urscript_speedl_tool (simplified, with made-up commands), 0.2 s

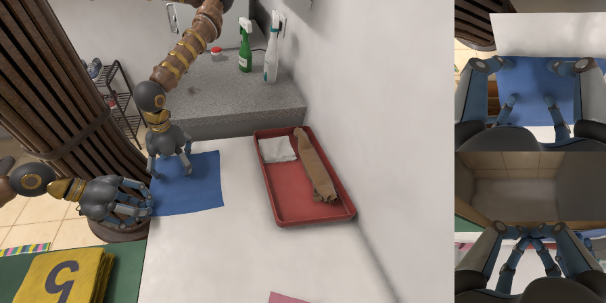R -277 585 308, 71 70 8, 43 -51 75, 11, tips 0 -17 174, 14 0 173, 0 14 173, -13 0 173. L -220 581 479, 0 100 0, 64 0 77, 99, tips 0 59 179, 60 0 179, 0 -59 178, -60 0 179. Base. Camera 1419, -4 74 68, 100 5 0

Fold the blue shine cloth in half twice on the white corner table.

right: speedl(in_tool([0.000, 0.000, 0.000, 0.00, 0.00, 0.00]), a=5)
right: rq_move(225)
right: set_thumb([0.000, -0.027, 0.029])
right: set_index([0.044, 0.000, 0.039])
right: set_middle([0.000, 0.046, 0.039])
right: set_ring([-0.046, 0.000, 0.039])
left: speedl(in_tool([0.000, 0.000, 0.000, 0.00, 0.00, 0.00]), a=5)
left: rq_move(125)
left: set_thumb([0.000, 0.000, 0.000])
left: set_index([0.000, 0.000, 0.000])
left: set_middle([0.000, 0.000, 0.000])
left: set_ring([0.000, 0.000, 0.000])
set_base([0.000, 0.000, 0.00])
